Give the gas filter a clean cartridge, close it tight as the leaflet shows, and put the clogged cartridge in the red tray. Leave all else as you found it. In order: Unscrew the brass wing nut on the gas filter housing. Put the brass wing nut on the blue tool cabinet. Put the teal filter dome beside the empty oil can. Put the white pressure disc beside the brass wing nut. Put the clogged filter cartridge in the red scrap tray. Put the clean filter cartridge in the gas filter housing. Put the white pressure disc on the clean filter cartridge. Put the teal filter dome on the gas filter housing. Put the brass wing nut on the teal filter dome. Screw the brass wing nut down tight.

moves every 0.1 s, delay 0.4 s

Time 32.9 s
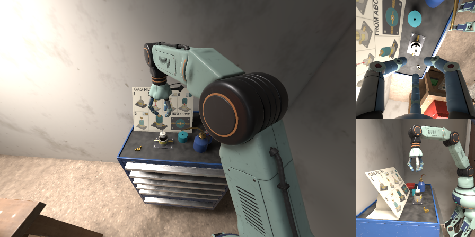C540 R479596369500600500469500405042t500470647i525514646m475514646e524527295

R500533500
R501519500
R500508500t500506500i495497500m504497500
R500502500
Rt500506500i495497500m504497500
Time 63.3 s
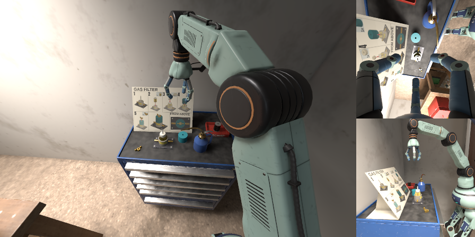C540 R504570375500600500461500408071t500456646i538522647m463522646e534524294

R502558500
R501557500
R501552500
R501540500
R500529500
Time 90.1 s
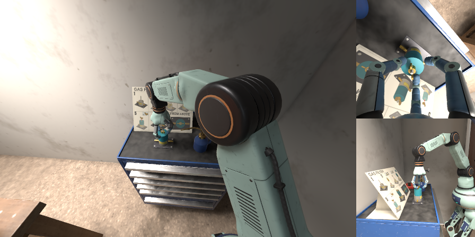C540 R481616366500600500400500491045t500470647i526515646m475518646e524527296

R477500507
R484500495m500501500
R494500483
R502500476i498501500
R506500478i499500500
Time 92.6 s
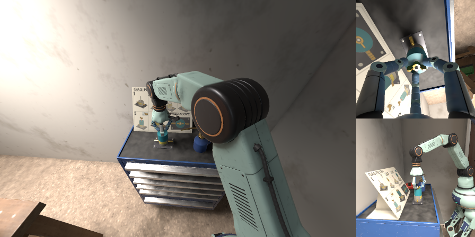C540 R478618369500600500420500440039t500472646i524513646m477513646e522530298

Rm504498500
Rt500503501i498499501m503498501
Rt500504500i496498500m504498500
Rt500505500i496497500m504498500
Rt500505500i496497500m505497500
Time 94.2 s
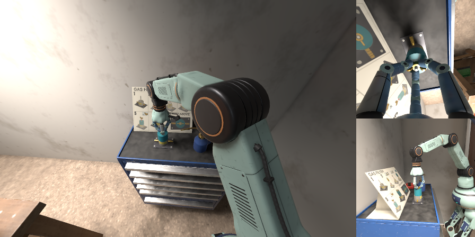C540 R478618369500600500423500436014t500485647i514507647m486507647e522530298

Rt500508496i486494493m514493492
Rt500509495i486493492m515493491
R500500500501503500500i485493492
R500499500500521500500m515493492
R500499500500540500500
R500499500500549500500t500505498i488497495m511495495
R500499500500551500500i487498494m510494494
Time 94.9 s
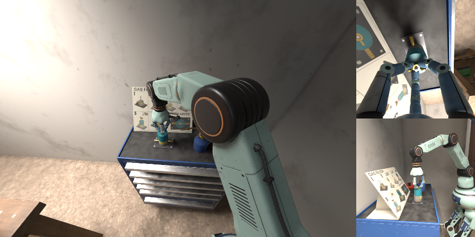C540 R478618368500600500422500437012t500487646i514507647m487507646e522530298

R500500500500552500500t500507497i485497493m512493493
R500500500500550500500t500506497i486499494m510493494
R499499501500544500500i485500494
R499499501500536500500t500507496i483501493m510490493
R499500501500531500500t500509496i481501493m512489493
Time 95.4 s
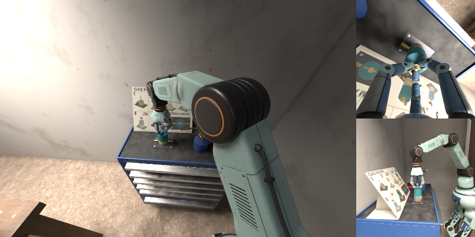C540 R479618368500600500402500518012t500487646i515505647m489508646e522530298

R500499501500528500500i481502492m512489492
R500499501500526500500
R500500502500527500500i481503492m513488491
R500499502500527500500
R500499502500527500500i480505493m511487492
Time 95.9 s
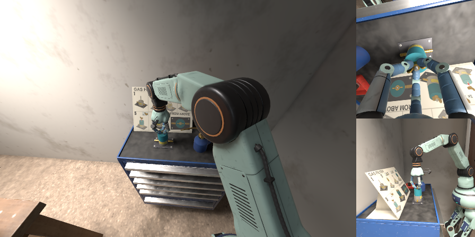C540 R478618368500600500434500575012t500487646i515503646m489508646e522530298

R500499502501527501500
R500499503501526501500i481508494m510484492
R501499503500520500500
R501500501500494500500m509481491
hold
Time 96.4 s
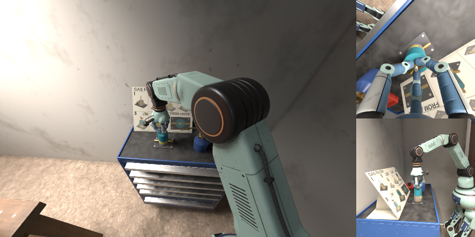C540 R478618368500600500478500598012t500488646i515497645m489510647e522530298

hold
R501500501
hold
R501500501499494501500t500505497i489506497m509491494
R502500501500474501500t500501499i497502499m502497499
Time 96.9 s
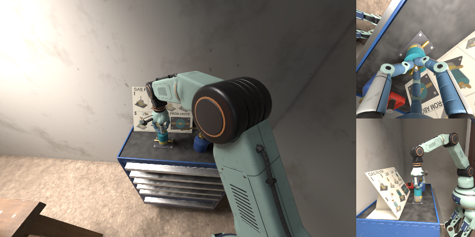C540 R478618368500600501481499598012t500488646i514497645m488510647e522529297

R502500501500462500500t500498500i501500500m499501500
R502500500500474500500t500497500i503501500m497502500
Rt500494500i506503500m495504500
Rt500484500i514512500m487507499
Rt500487501i511515501m488505500
Rt500497500i501509501m497500500
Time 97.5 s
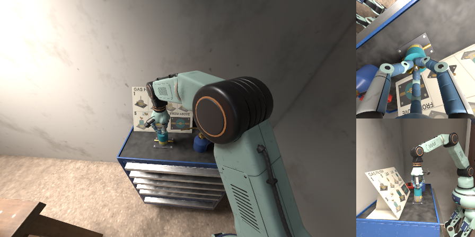C540 R478618368500600501447499585015t500485646i516499645m487510647e522529297

R500492500t500491500i506509501m491503500
R500480500t500480500i516512500m482509500
R502466498t500470500i525516500m474514500
R504456494499499500500
R509455485
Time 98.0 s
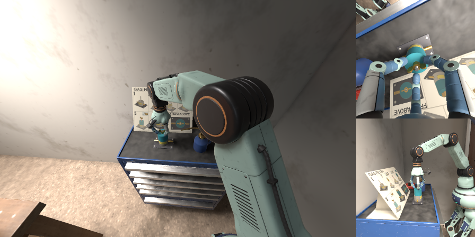C540 R479617368500600501445499584040t500473646i525512646m476515647e522529297

R514458476
R518462470
R519467469
R516474473
R512482481
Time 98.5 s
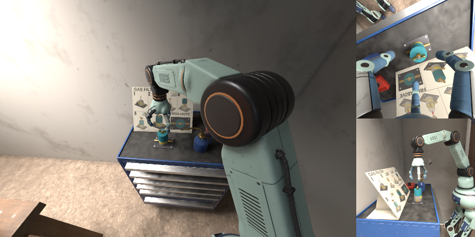C540 R482597363499600500444499583099t500442646i550529647m451529647e528522288

R506490490
hold
R500500500
hold
hold
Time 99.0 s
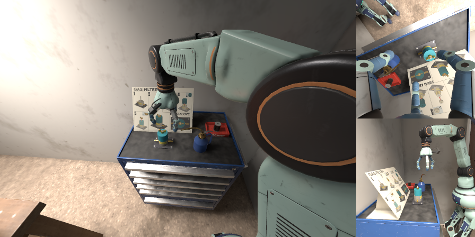C540 R490583350499600500444499583100t500441646i550529646m450529647e535514276

hold
hold
hold
hold
hold
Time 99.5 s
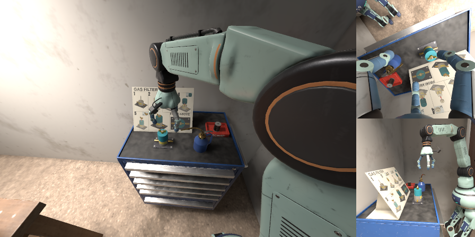C540 R490583349500600500444500583100t500441646i550529646m450529647e535514276

hold
hold
hold
hold
hold
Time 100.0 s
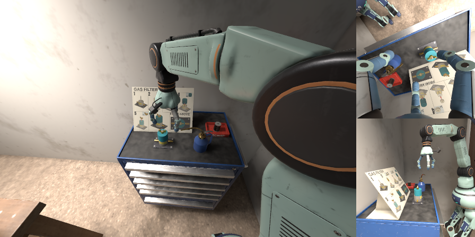C540 R490583349500600500444500583100t500441646i550529646m450529647e535514276

done
